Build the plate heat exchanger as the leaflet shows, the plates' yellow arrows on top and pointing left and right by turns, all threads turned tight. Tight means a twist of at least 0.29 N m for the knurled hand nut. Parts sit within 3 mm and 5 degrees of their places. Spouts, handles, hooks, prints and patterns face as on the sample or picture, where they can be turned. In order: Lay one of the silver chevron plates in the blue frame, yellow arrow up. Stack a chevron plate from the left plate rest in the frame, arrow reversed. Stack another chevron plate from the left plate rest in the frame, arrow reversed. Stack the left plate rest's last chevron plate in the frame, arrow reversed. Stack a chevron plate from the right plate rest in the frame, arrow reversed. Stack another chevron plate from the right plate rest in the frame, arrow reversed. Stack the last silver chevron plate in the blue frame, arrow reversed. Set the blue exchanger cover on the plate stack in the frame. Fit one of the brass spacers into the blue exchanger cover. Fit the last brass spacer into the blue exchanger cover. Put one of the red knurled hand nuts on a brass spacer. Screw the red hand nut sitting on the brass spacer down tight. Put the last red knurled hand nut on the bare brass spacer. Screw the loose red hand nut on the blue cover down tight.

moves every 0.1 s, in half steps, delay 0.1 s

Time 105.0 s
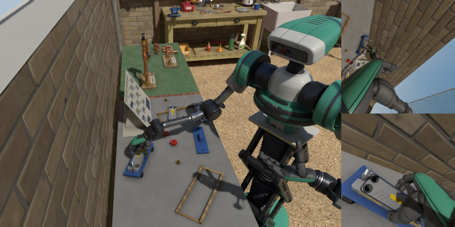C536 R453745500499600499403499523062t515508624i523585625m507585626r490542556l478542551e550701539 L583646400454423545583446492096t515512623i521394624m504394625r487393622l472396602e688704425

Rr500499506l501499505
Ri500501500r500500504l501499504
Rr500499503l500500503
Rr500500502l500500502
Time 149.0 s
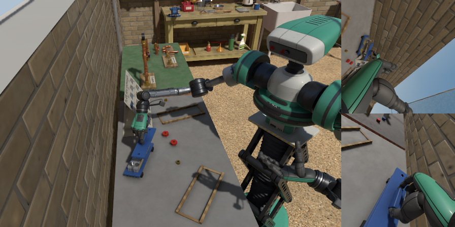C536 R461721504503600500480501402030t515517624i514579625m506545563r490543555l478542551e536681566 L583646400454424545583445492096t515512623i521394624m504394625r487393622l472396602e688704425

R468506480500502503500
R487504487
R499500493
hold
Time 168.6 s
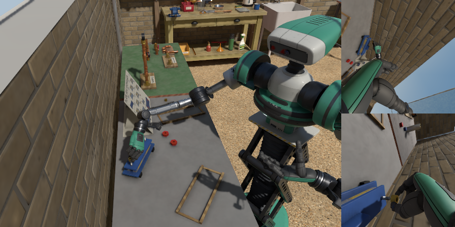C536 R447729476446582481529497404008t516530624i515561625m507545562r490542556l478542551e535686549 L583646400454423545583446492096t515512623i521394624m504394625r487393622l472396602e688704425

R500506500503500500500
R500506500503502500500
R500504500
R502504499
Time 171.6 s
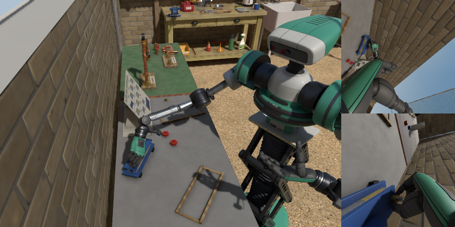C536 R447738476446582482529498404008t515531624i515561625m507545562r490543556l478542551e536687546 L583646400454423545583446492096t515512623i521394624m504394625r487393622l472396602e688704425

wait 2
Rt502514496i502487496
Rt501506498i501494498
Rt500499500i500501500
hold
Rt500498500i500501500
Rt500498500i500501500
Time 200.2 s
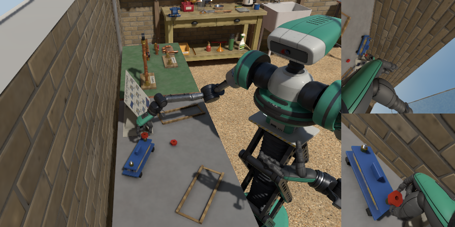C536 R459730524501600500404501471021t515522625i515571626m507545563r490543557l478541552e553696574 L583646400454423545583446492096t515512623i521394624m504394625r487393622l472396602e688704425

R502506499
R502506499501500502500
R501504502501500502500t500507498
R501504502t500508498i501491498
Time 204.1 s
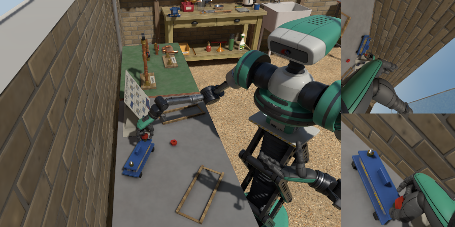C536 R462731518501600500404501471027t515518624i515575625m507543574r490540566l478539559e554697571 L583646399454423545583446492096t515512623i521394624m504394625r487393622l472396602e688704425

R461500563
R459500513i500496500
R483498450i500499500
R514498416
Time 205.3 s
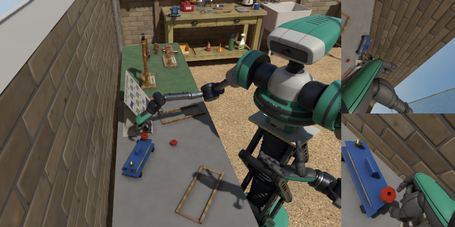C536 R457731529501600500404501471026t515519624i515575625m507543574r490540566l478539559e552695575 L583646400454424545583446492096t515512623i521394624m504394625r487393622l472396602e688704425

R541498436t503501500
R543498483t507507500
R519502549
R486502584t501501500
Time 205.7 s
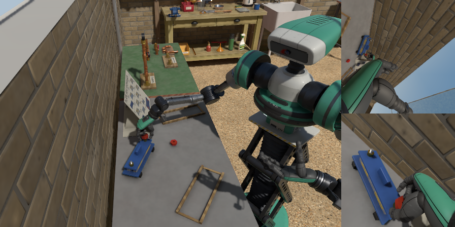C536 R462731518501600500404501471027t515518624i515575625m507543574r490540566l478539559e554697572 L583646399454423545584446492096t515512623i521394624m504394625r487393622l472396602e688704425

R461500563
R458500511t499500500
R483498450
R514498416
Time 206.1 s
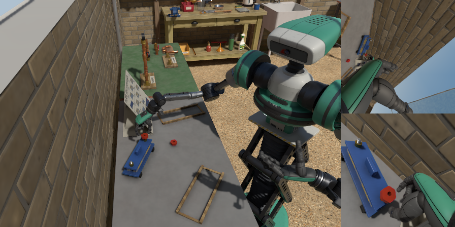C536 R456731528501600500404501471026t515518624i515575625m507543574r490540566l478539559e552695575 L583646400454424545583446492096t515512623i521394624m504394625r487393622l472396602e688704425

R539498437
R543498483t507507500
R519502549t502503500
R486502584
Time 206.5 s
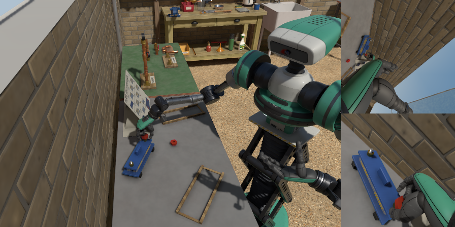C536 R462731518501600500404501471027t515518624i515575625m507543574r490540566l478539559e553697572 L583646399454423545583446492096t515512623i521394624m504394625r487393622l472396602e688704425

R461500563
R458500511
R483498450t500499500
R514500416
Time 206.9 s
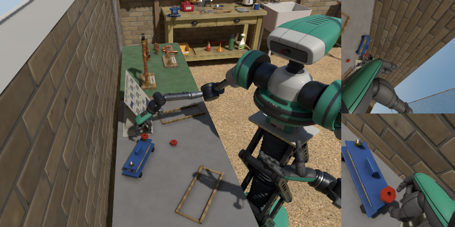C536 R456731528501600500404501471026t515519624i515575625m507543574r490540566l478539559e552694575 L583646400454424545583446492096t515512623i521394624m504394625r487393622l472396602e688704425

R541498436
R543498483t506508500
R517502550
R486502584t500501500
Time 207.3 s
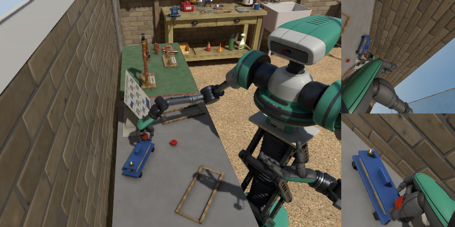C536 R462731518501600500404501471027t515517624i515575625m507543574r490540566l478539559e553697572 L583646399454423545583446492096t515512623i521394624m504394625r487393622l472396602e688704425

R461500563
R458500511
R483498450
R516500415
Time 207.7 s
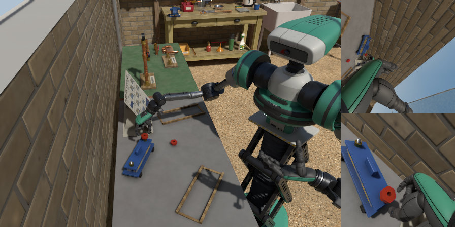C536 R456732528501600500404501471026t515518624i515575625m507543574r490540566l478539559e552694575 L583646400454424545583446492096t515512623i521394624m504394625r487393622l472396602e688704425

R541498436
R543498483t506508500
R517500550t502503500
R486502584t500501500
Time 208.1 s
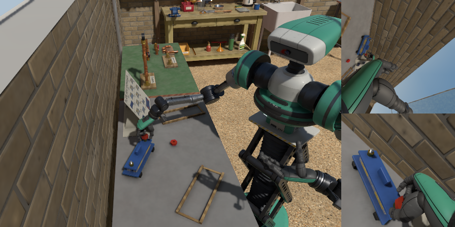C536 R462731518501600500404501471026t515518624i515575625m507543574r490540566l478539559e553697572 L583646399454423545583446492096t515512623i521394624m504394625r487393622l472396602e688704425

R461500563
R458500511
R483498450
R513500417
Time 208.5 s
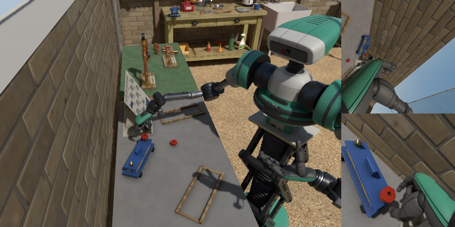C536 R456732528501600500404501471026t515519624i515575625m507543574r490540566l478539559e552694575 L583646400454424545583446492096t515512623i521394624m504394625r487393622l472396602e688704425

R523498455t503501500
R516498510t507508500
R506502533t504505500
Rt501502500
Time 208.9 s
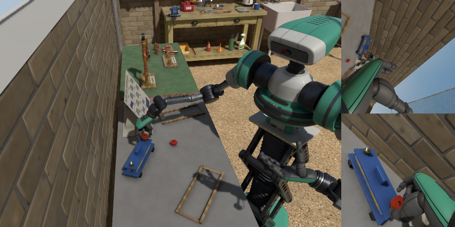C536 R459731520501600500404501471028t514517624i515575625m507543574r490540566l478539559e552696573 L584646399454423545584446492096t515512623i521394624m504394625r487393622l472396602e688704425

Rt499500500
hold
hold
hold
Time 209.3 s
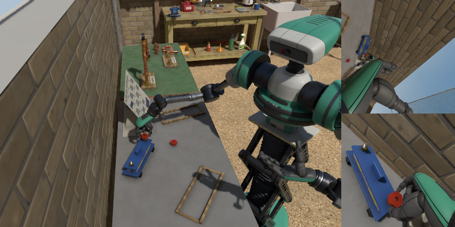C536 R459732523501600500404501471026t516519624i515575625m507543574r490540566l478539559e553696574 L583646400454423545583446492096t515512623i521394624m504394625r487393622l472396602e688704425

hold
hold
hold
hold
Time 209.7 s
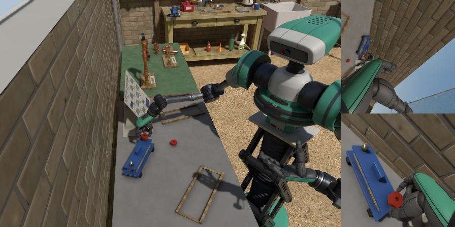C536 R459732523501600500404501471026t515519624i515575625m507543574r490540566l478539559e553696574 L583646400454423545583446492096t515512623i521394624m504394625r487393622l472396602e688704425

R518500481
R531500472
R514500514
R483498565
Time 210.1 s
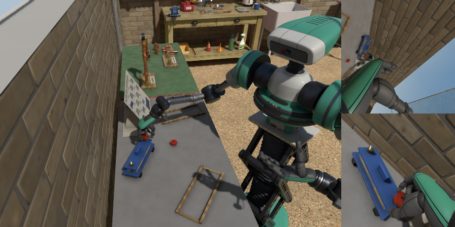C536 R463732519501600500404501471026t515519624i515575625m507543574r490540566l478539559e554697574 L583646400454423545583446492096t515512623i521394624m504394625r487393622l472396602e688704425

R459500561i499499500
R457500517
R481498454i500499500
R514500416
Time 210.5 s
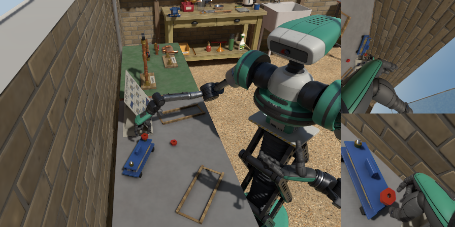C536 R457732528501600500404501471026t515519624i515575625m507543574r490540566l478539559e552694575 L583646400454424545583446492096t515512623i521394624m504394625r487393622l472396602e688704425

R541498436e508512491
R543498483t506507500
R517500550t502502500
R484500585
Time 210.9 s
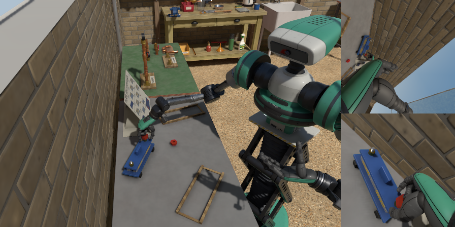C536 R463732518501600500404501471026t515518624i515575625m507543574r490540566l478539559e553696573 L583646399454423545583446492096t515512623i521394624m504394625r487393622l472396602e688704425

R461500563t499500500
R459502513
R483500450
R514498416
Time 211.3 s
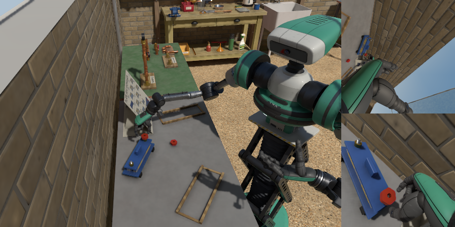C536 R456732527501600500404501471026t515518624i515575625m507543574r490540566l478539559e552694576 L583646400454424545583445492096t515512623i521394624m504394625r487393622l472396602e688704425

R539498437
R543498486t506507500
R519500549
R486500584t501501500
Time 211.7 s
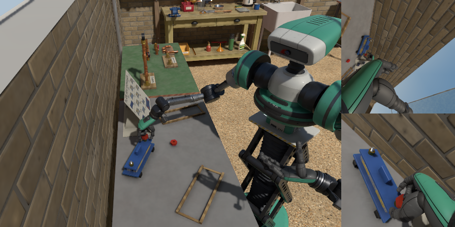C536 R463732519501600500404501471026t515518624i515575625m507543574r490540566l478539559e553696573 L583646399454423545583446492096t515512623i521394624m504394625r487393622l472396602e688704425

R461500563
R458500511
R483500450
R514500416
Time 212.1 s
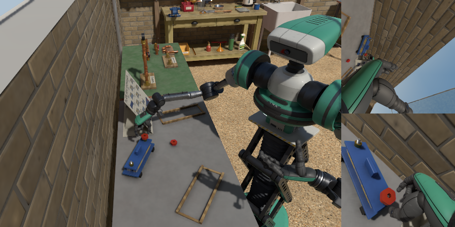C536 R456732527501600500404501471026t515519624i515575625m507543574r490540566l478539559e552693576 L583646400454424545583445492096t515512623i521394624m504394625r487393622l472396602e688704425

R539498437t502501500
R541498484t505507500
R519500549t501502500
R487500583
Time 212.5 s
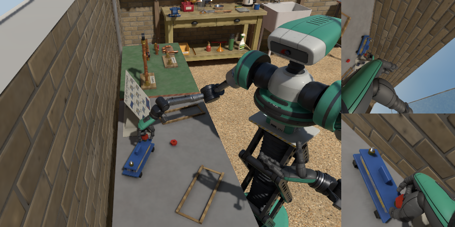C536 R463732519501600500404501471026t515518624i515575625m507543574r490540566l478539559e553696573 L583646399454423545583446492096t515512623i521394624m504394625r487393622l472396602e688704425

R461500563
R456502512
R483500450
R514498416
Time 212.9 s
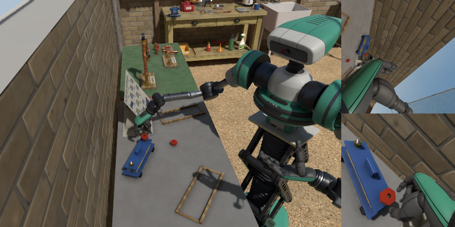C536 R456732527501600500404501471026t515518624i515575625m507543574r490540566l478539559e552693576 L583646400454424545583446492096t515512623i521394624m504394625r487393622l472396602e688704425

R541498436
R543498486t506507500
R519502549t502502500
R486500584t500501500
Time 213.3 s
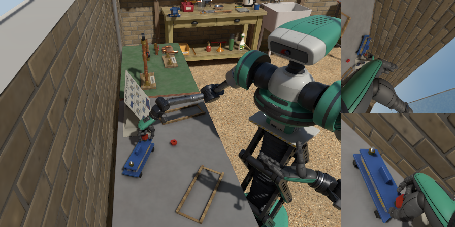C536 R463732519501600500404501471026t515518624i515575625m507543574r490540566l478539559e553696573 L583646399454423545583446492096t515512623i521394624m504394625r487393622l472396602e688704425

R462500561
R458500511t499500500
R481498448
R514498416
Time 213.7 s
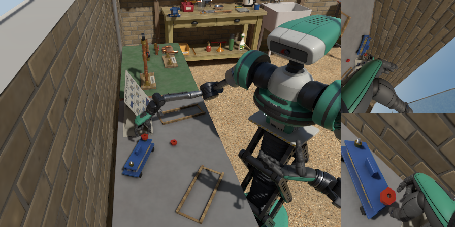C536 R457732528501600500404501471026t515518624i515575625m507543574r490540566l478539559e552693576 L583646400454424545583446492096t515512623i521394624m504394625r487393622l472396602e688704425

R539498437
R543498486t506507500
R519502549
R487502583t501501500
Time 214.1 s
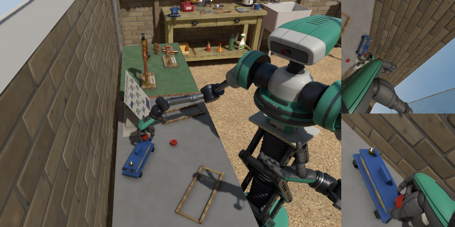C536 R463732519501600500404501471026t515518624i515575625m507543574r490540566l478539559e553696573 L583646399454423545583446492096t515512623i521394624m504394625r487393622l472396602e688704425

R461500563
R458500511
R483498450
R514500416
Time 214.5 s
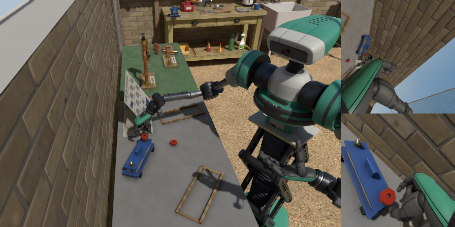C536 R456732527501600500404501471026t515518624i515575625m507543574r490540566l478539559e552693576 L583646400454424545583445492096t515512623i521394624m504394625r487393622l472396602e688704425

R539498437
R543498486t505507500
R519502549t501502500e524492545
R486502584
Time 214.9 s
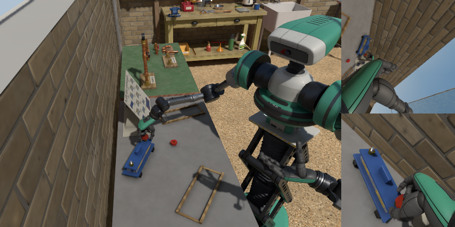C536 R463732519501600500404501471026t515518624i515575625m507543574r490540566l478539559e553696574 L583646399454423545583446492096t515512623i521394624m504394625r487393622l472396602e688704425

R461500563
R457500514
R483498450
R511498419
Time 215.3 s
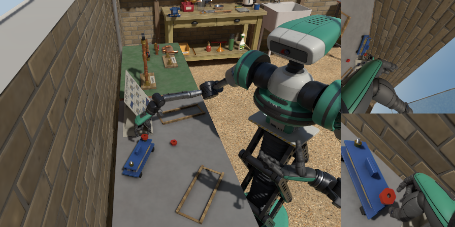C536 R456732527501600500404501471026t515518624i515575625m507543574r490540566l478539559e552692577 L583646400454424545583445492096t515512623i521394624m504394625r487393622l472396602e688704425

R523498455
R516498510t508507500
R507500531t504505500
R501500517t501501500
